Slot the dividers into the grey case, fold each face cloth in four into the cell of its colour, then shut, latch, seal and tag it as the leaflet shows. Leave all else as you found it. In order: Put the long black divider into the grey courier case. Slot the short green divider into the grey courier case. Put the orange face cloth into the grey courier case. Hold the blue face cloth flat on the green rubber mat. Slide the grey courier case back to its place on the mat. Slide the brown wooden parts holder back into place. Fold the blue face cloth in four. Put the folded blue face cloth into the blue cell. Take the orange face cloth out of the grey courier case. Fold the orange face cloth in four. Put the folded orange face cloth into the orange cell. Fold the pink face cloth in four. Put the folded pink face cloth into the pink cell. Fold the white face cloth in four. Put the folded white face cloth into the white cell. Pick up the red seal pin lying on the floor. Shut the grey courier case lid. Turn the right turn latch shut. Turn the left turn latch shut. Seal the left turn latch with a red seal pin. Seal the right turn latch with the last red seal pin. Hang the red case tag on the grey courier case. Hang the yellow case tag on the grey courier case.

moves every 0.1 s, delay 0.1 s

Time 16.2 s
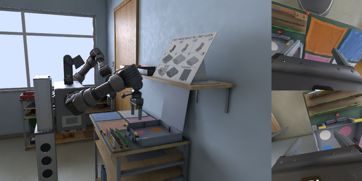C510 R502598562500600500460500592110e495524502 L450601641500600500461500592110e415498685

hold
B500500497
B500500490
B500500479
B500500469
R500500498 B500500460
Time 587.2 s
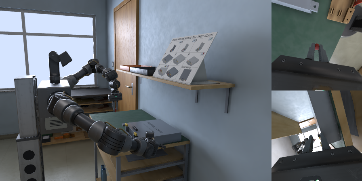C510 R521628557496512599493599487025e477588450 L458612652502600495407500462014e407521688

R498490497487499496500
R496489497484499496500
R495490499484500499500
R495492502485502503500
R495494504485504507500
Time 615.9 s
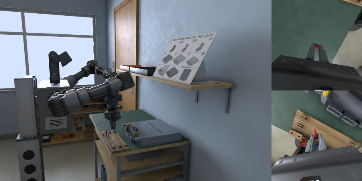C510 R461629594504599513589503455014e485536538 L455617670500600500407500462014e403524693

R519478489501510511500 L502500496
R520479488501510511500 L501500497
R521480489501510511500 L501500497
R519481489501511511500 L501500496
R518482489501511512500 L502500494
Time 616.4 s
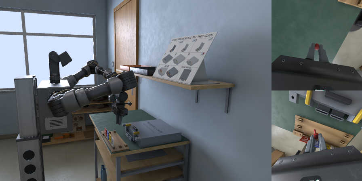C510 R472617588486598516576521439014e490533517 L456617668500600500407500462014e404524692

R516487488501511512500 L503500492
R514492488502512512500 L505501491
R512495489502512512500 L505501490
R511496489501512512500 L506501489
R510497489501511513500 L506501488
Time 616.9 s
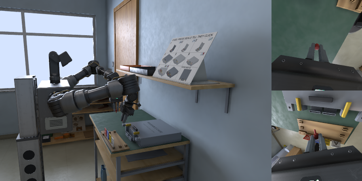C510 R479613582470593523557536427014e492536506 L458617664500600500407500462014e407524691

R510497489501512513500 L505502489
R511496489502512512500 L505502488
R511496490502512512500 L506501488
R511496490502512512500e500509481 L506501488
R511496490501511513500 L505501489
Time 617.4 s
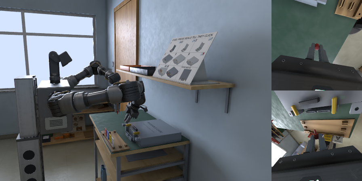C510 R485611576455582534528549418014e494544493 L462618657500600500407500462014e412525686

R511495489501511512500 L505501489
R511496490501512513500 L505501489
R512495490502512513500 L506502489
R512495489502512512500 L506501489e508497489
R512496489502512512500 L506501488e508497489
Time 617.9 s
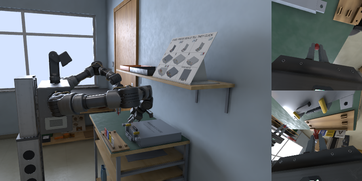C510 R491608571446570546498554416014e494550483 L465619652500600500407500462014e416525682

R511496490501512512500 L505501488e508499490
R510498491501512513500 L505501489e508501492
R508500493502511513500 L506500489e508501491
R507503493502511512500 L506500489e507501492
R505505493501512512500 L505500488e507501491
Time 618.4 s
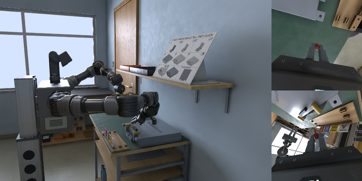C510 R496608567443556560469552421014e492558475 L468619646500600500407500462014e420525677

R505505494501512513500 L505499488e507501491
R505505494502512513500 L505499489
R506505494502512512500 L506500489
R505505494502512512500 L506500489501500500500
R505505494502512512500 L506499488
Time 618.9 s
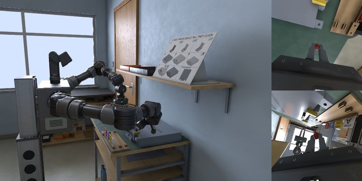C510 R499610563446542573442544432014e489570465 L471619640500600500407500462014e424525673

R506506493502512513500 L506499488
R506506493501512513500 L506499489
R506506494501512513500 L506500489
R506505494502512512500 L505499489
R506506494502512512500 L505499488
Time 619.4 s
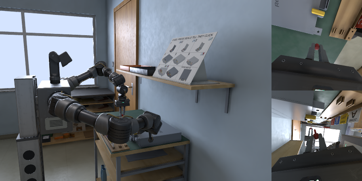C510 R502614560455529585420529448014e483581456 L474619634500600501407500462014e427525667

R506507494502512512500 L506500489
R504509496502511512500 L505503490
R503512499502512513500 L504506491
R501514503501512513500 L504508492
R500515504501511511500 L503509493
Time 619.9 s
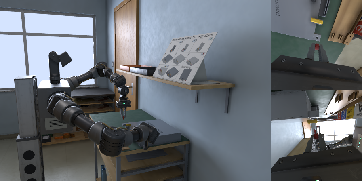C510 R504618559467518593407512465014e477589451 L476620629500600501407500463014e430527664

R499514503501509509500 L502509494
R500510502501507507500 L502506496
R500506502501504504500 L501503498
hold
L500501500
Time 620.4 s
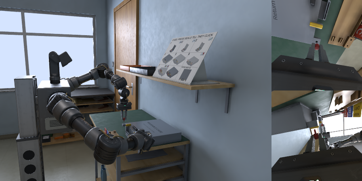C510 R504623560477513596403501477014e472597448 L478623627500600501407500462014e432529661

R499500500
hold
hold
L499501500500500500490
L499503500
L500504500
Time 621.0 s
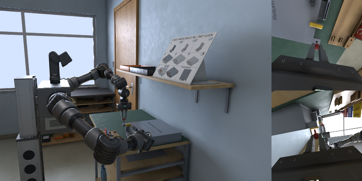C510 R504624560477514596403501477014e472597448 L477624627500600501407500462014e433530662

L500505500
L500505500
L500505500
L500505500
L500505500
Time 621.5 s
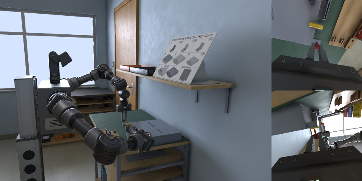C510 R504624560477514596403501477014e472597448 L478627627500600501407500462014e433532662

L500505500
L500505500
L500505500
L500505500
L500505500
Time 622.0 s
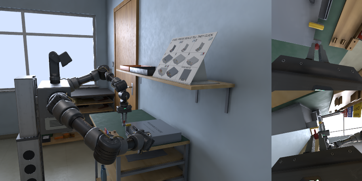C510 R504624560477514596403501477014e472597448 L478629627500600501407500462014e434533662

L500506500
L500500500
hold
hold
hold
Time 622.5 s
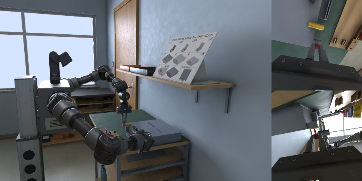C510 R504624560477514596403501477014e472597448 L478630627499600501407500463014e434534662

hold
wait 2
L500501499
L500503499
L500506499
L500509500
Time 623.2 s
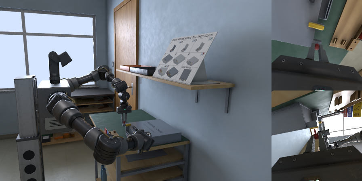C510 R504623560477514596403501477014e472597448 L478630627500600501407500462014e434534661

L500510500
L500511500
L500511500
L500512500
hold
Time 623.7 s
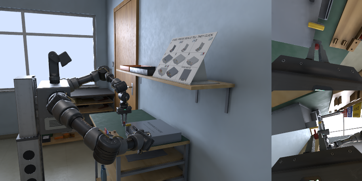C510 R504623560477514596403501477014e472597448 L478631627500600501407501462014e434535662

L500510500
L500510500
L500511500
L500512500
L500513500
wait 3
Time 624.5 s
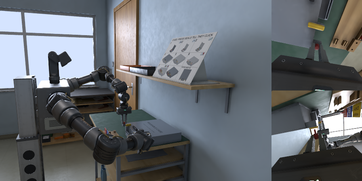C510 R504623560477513596403501477014e472597448 L478632627500600501407501462014e435535662

L500512500
hold
L500511500
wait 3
L500510499
L500508499
L500506499
L500504499
L500503499
L500502499
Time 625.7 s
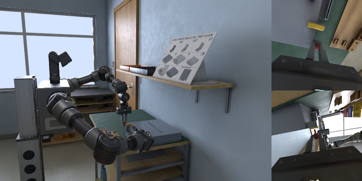C510 R504623560477514596403501477014e472597448 L478632627500600501407500462014e435535662

hold
hold
hold
L500501499
hold
L500500499
L500499499
hold
hold
hold
L500500500
hold
hold
hold
L500500500500500500512
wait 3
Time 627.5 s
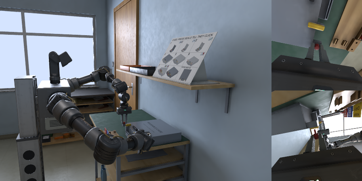C510 R504624560477514596403501477014e472597448 L478632627500600501407500462026e435535662

hold
L499500500
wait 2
L500496500
L500491500
L499485499
L497481498
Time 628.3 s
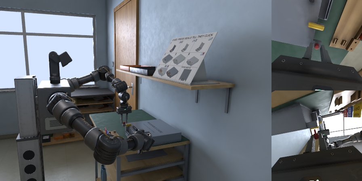C510 R504624560477514596403501477014e472597448 L478629627500600501407500462026e434533662

L493481493
L487484488
L482489482499500500500
L478494478499499500500
L477496476
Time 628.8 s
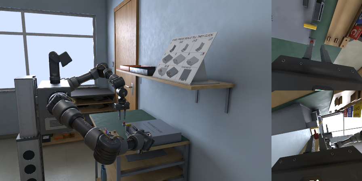C510 R504624560477513596403501476014e472597448 L473622622500600500407500462026e432528662

L477497476500499500500
L477499477
L477500476
L477502476
L477504476
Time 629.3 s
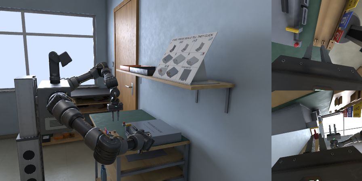C510 R504624560477513596403501476014e472597448 L461621609500600500408501461026e433527659

L477505476499499500500e505499486
L478505477
L480504479
L482504482
L488503487
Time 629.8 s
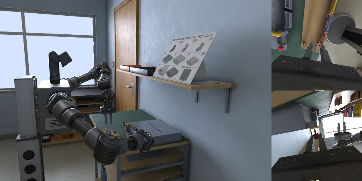C510 R504624560477513596403501477014e472597448 L450623597501600500408500460026e435527651

L492502492
L496501496
hold
hold
R500500500500500500490
R500501501
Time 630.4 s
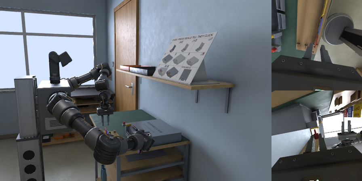C510 R504624560477514596403501477014e472597448 L446624593501600499408500460026e437527648

R500503501
R500504501
R500504501499501501500
R500504501
R499504501500500500500
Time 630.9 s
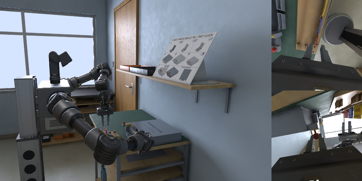C510 R504625560477514596403500477014e472598448 L446624593500600499408500460026e437527648

R499504500
R500504500
R500505500
R500505500
R500506500
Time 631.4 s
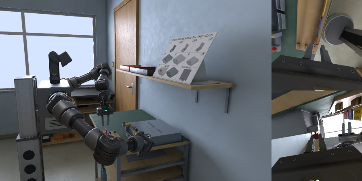C510 R504627560477513596403500477014e472599449 L446624593501600499408500460026e437527648

R500500500
hold
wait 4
R500499500
R500502500
R500505500
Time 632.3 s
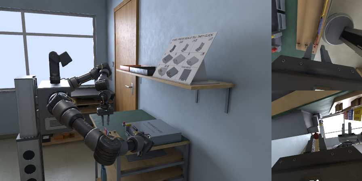C510 R504627561477514596403500477014e472599449 L446624593500600499408500460026e437527648

R500508500
R500510500
R500511500
R500511500
R500512500
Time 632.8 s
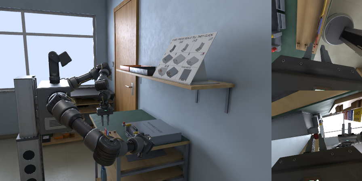C510 R504628560477512597403501477014e472600449 L446624593501600499408500460026e437527648

R500513500
hold
R500513500
R500510500
R500511500
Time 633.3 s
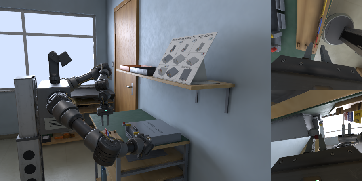C510 R504629560477512597403501477014e472600450 L446624593501600499408500460026e437527648

R500512500
R500513500
hold
hold
R500511500
R500510500
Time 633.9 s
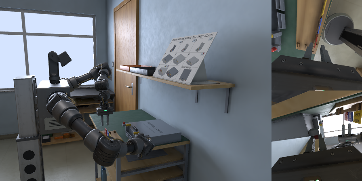C510 R504629560477511597403502477014e472601450 L445624593501600499408500460026e437527648

R500508500
R500507500
R500506500
R500505500
hold
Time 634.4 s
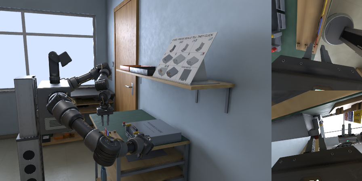C510 R504629561477512597403501477014e472600450 L446624593501600499408500460026e437527648

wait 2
R500503500
R500502500
R500500500
R500499500
R500498500
hold
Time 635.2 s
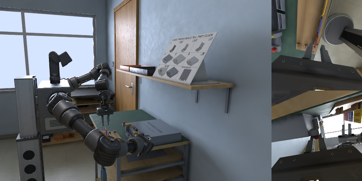C510 R504629561477514596403500477014e472600449 L446624593500600499408500460026e437527648

hold
R500500500
hold
hold
hold
R500500500500500500500
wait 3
R500500500500500500513
hold
hold
